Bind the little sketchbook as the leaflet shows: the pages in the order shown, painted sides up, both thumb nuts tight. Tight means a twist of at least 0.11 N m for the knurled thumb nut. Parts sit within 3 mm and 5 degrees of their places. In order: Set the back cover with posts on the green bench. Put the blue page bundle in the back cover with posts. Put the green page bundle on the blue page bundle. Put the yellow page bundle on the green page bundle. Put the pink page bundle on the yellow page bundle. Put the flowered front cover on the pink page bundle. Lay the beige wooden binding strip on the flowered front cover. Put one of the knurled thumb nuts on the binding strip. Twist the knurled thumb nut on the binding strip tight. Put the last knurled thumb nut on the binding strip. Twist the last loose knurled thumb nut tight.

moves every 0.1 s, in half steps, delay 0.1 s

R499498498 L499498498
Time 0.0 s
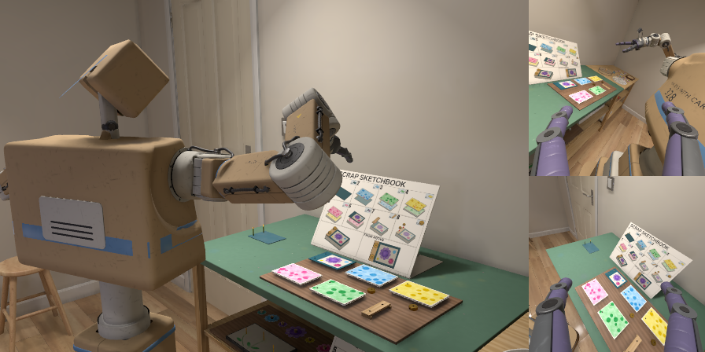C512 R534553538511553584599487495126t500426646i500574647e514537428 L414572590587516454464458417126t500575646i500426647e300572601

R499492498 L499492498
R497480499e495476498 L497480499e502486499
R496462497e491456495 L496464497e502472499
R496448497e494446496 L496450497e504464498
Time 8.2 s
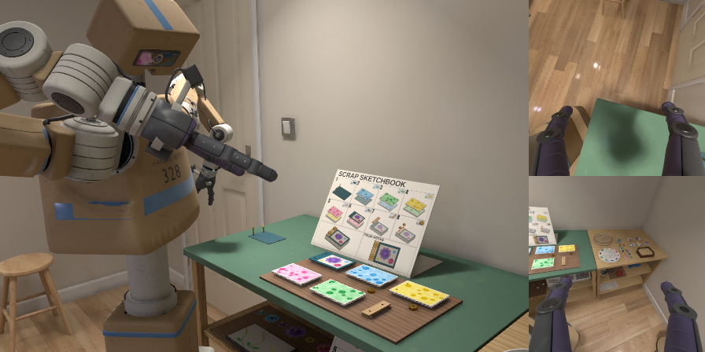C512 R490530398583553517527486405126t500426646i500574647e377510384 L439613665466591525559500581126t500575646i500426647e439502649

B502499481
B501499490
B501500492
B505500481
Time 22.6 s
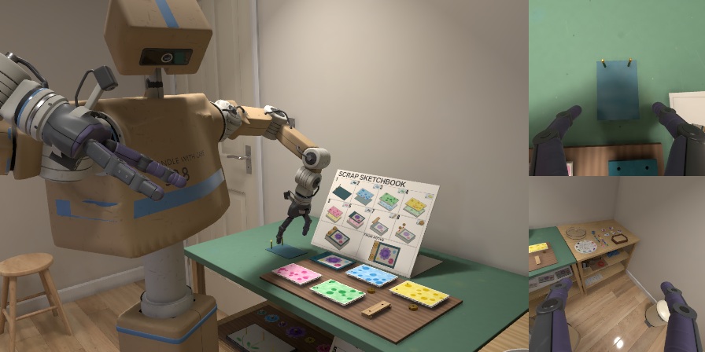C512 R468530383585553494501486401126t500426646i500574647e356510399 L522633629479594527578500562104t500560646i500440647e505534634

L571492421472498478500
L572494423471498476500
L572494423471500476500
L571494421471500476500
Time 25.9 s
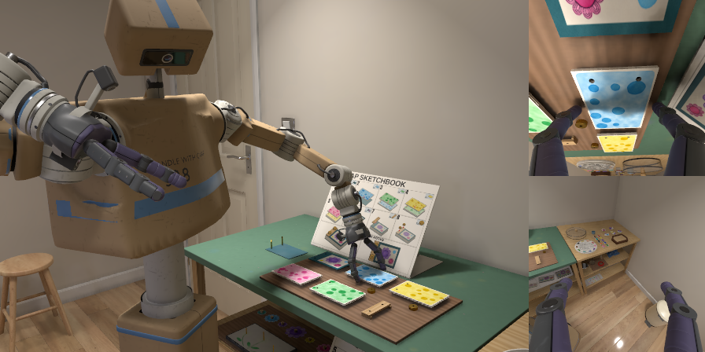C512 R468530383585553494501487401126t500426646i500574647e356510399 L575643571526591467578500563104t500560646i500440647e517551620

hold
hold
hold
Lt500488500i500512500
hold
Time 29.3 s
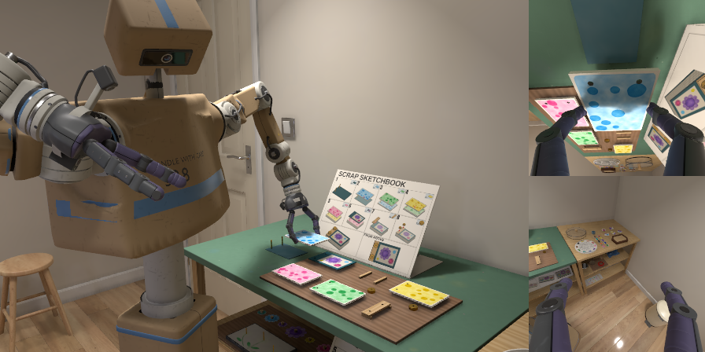C512 R468530383585553494501487401126t500426646i500574647e357510399 L530629621526591467579500561085t500550646i500449647e491512639

L450510553
L461514539
L473512527
L484510517
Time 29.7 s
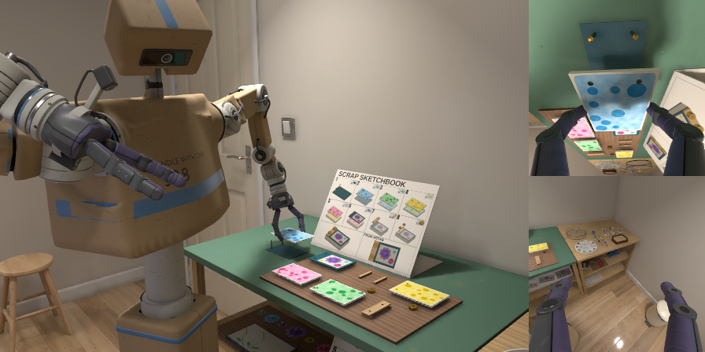C512 R468530383585553494501486401126t500426646i500574647e357510399 L520632633526591466579500561085t500550646i500449647e490514640

L493504508
hold
L497498499
hold
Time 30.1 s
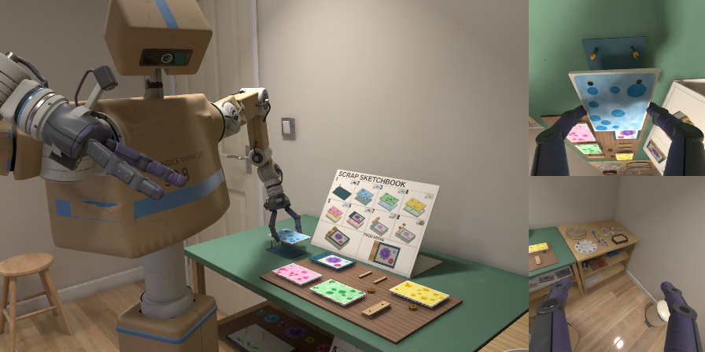C512 R468530383585553494501486401126t500426646i500574647e357510399 L518633635526591466579500561085t500550646i500449647e491516640

hold
L500498500
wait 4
L498498501
L497502504
L493506508
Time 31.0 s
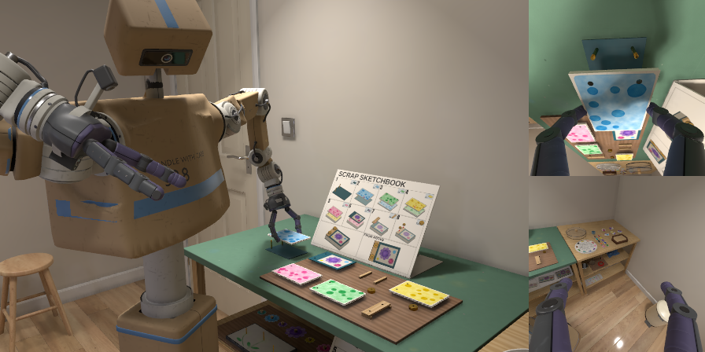C512 R468530383585553494501486401126t500426646i500574647e357510399 L517633635526591466579500561085t500550646i500449647e491516640

L492508511
L490508512
L491510509
L493510508
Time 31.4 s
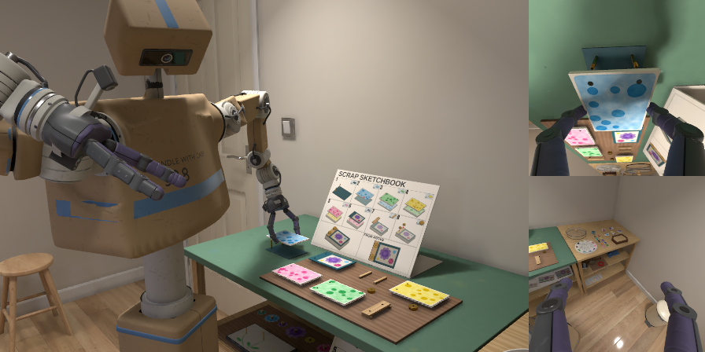C512 R468530383585553494501486401126t500426646i500574647e357510399 L516635637526591466579500561085t500550646i500449647e491519640

L495510504
L498510501
L500508500500500500500
L500510500
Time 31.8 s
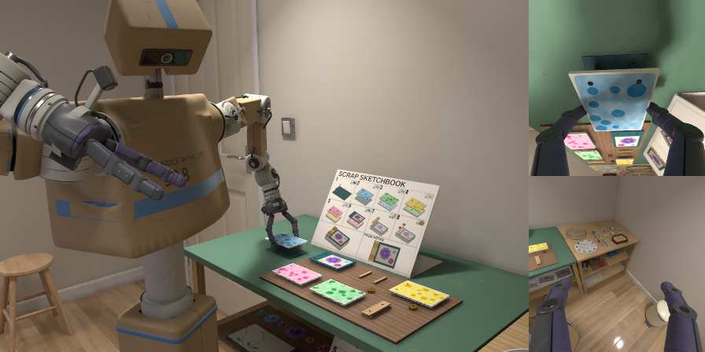C512 R468530383585553494501486401126t500426646i500574647e357510399 L515638639526591466579500561085t500550646i500449647e492522640

L499512498
L499516498
L498518501500500500500
L499518498
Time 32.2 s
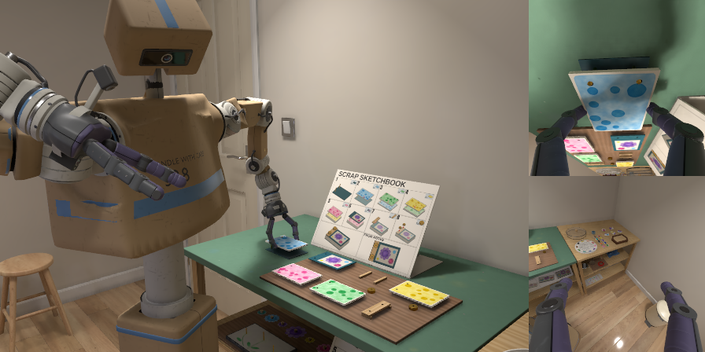C512 R468530383585553494501486401126t500426646i500574647e357510399 L515641639526590466579500561085t500550646i500449647e493525640

L499516498
L498512501
L498508501
hold
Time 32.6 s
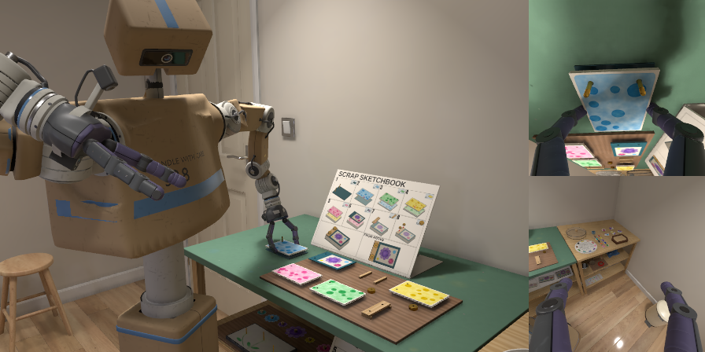C512 R468530383585553494501486401126t500426646i500574647e357510399 L515645639526590466579501561085t500550646i500449647e495530639

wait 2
Lt500494500i500509500
L500496500t500501500i500500501
L500494500t500502500i500498500
Lt500504500i500496500
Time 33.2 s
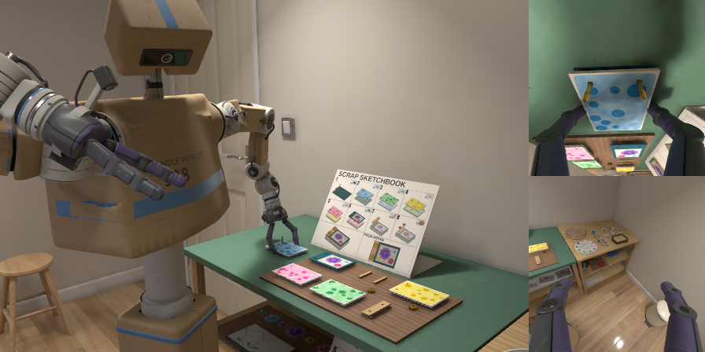C512 R468530383585553494501486401126t500426646i500574647e357510399 L515646639526590466579501561088t500552646i500448647e495530639

Lt500509500i500492500
L499496498
Lt500505500
Lt500501500i500499499
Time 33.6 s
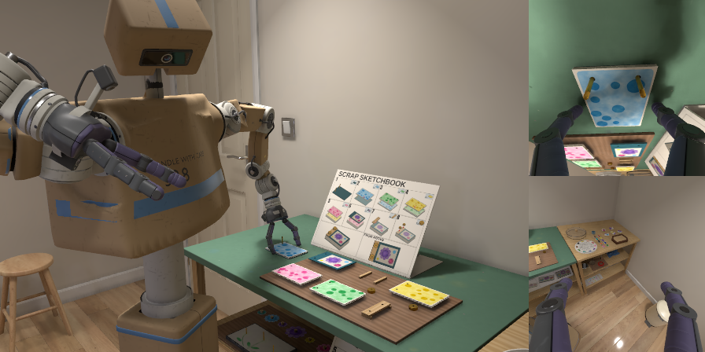C512 R468530383585553494501486401126t500426646i500574647e357510399 L515645639526590466579501561104t500561646i500440647e495530639

hold
hold
L500490500
L499480498
L501468493
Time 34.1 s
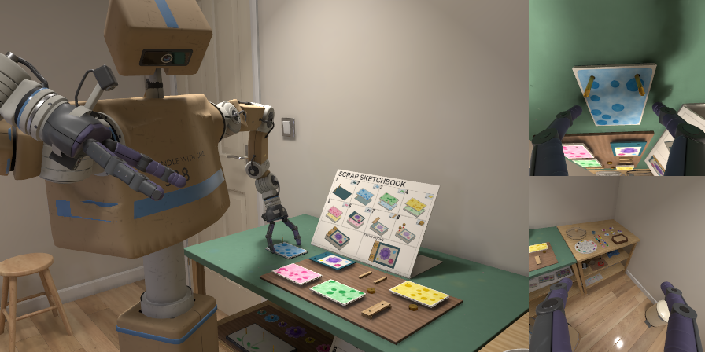C512 R468530383585553494501486401126t500426646i500574647e357510399 L515644639526590466579500561104t500561646i500440646e494529639

L504456485
L511452468
L517454447
L523466424501500502500
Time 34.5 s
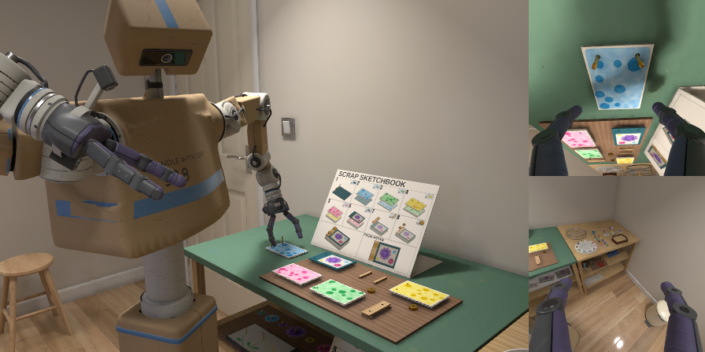C512 R468530383585553494501486401126t500426646i500574647e357510399 L517636634526591466579500561104t500561646i500440646e492520640

L527478409
L532488400502500504500
L533494399504500503500
L534496397504500503500
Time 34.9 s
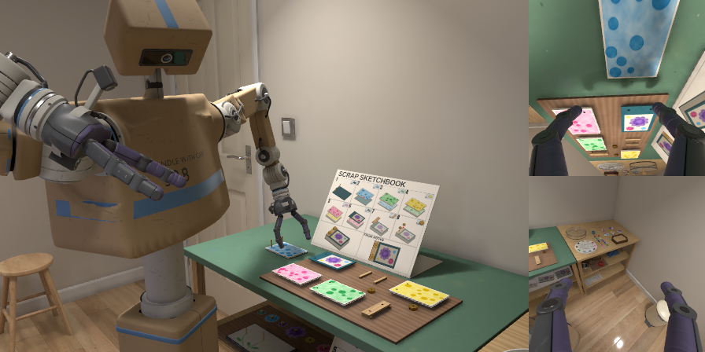C512 R468530383585553494501486401126t500426646i500574647e357510399 L523632615525591468579500562104t500561646i500440646e491513639

L533496398504500503500
L533496398504500505500
L534496397
L534496397504500503500
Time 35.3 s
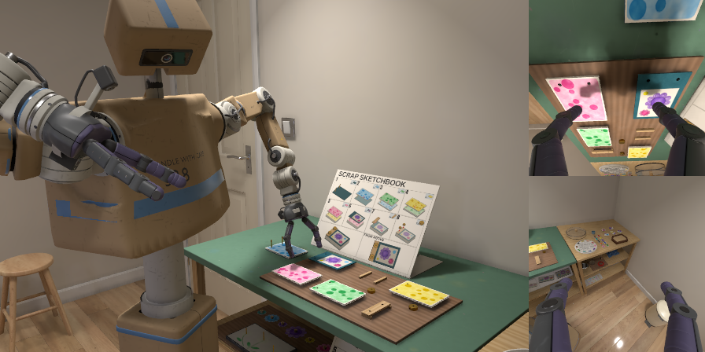C512 R468530383585553494501486401126t500426646i500574647e357510399 L530632594523593471579500562104t500561646i500440646e495518639

L534496397504498503500
L533496398504498503500
L533496398504500505500
L530498401
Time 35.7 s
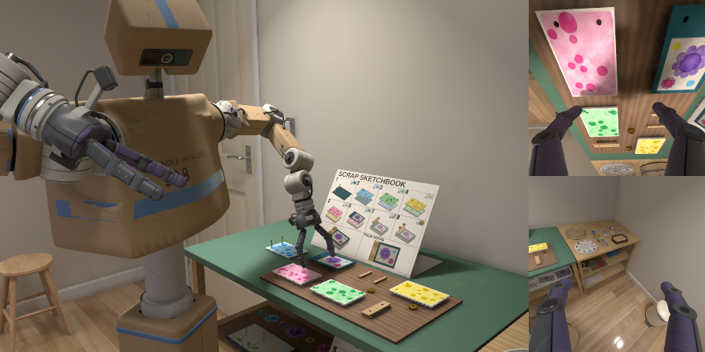C512 R468530383585553494501487401126t500426646i500574647e357510399 L537632572521594473578500563104t500561646i500440646e503533635

L530498406505500502500e567570432
L526500416
L521500430504500503500
L513502445
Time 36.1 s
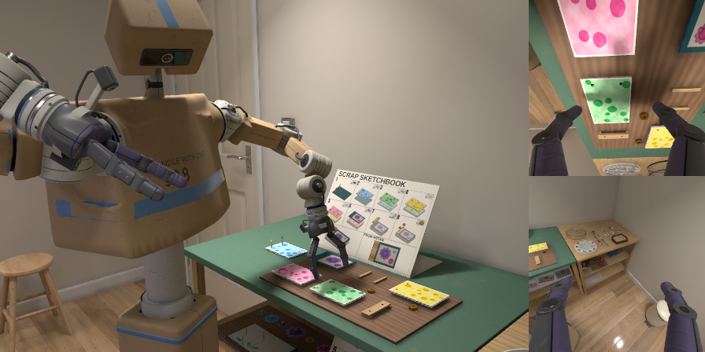C512 R468530383585553494501487401126t500426646i500574647e357510399 L544632553520595475578500562104t500561646i500440646e516547623

L510502462
L507502477
L503500488
L499500494
